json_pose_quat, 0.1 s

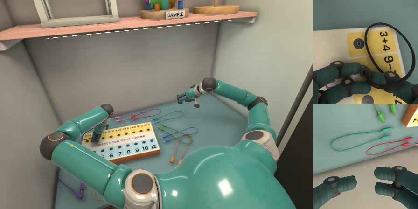R 572 -180 192, 66 20 -72, -1 97 26, 22, tips 0 -20 129, 12 19 131, -12 19 131. L 628 360 56, 29 40 -87, 93 -34 15, 0, tips 0 10 129, 12 -13 132, -12 0 125. Base. Camera -167 269 716, 79 -30 -54, -37 -93 -4
{"right": {"position": [0.572, -0.180, 0.192], "rotation": [0.350, 0.041, 0.927, 0.126], "gripper": 0.022, "thumb": [0.000, -0.020, 0.129], "index": [0.012, 0.019, 0.131], "middle": [-0.012, 0.019, 0.131]}, "left": {"position": [0.628, 0.360, 0.056], "rotation": [0.081, -0.781, -0.570, -0.243], "gripper": 0.000, "thumb": [0.000, 0.010, 0.129], "index": [0.012, -0.013, 0.132], "middle": [-0.012, 0.000, 0.125]}, "base": [0.000, 0.000, 0.000]}

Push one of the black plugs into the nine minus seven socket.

{"right": {"position": [0.573, -0.180, 0.192]}, "left": {"position": [0.629, 0.360, 0.051], "rotation": [0.084, -0.785, -0.571, -0.226], "thumb": [0.000, -0.004, 0.119], "index": [0.012, 0.005, 0.122], "middle": [-0.012, 0.001, 0.124]}}
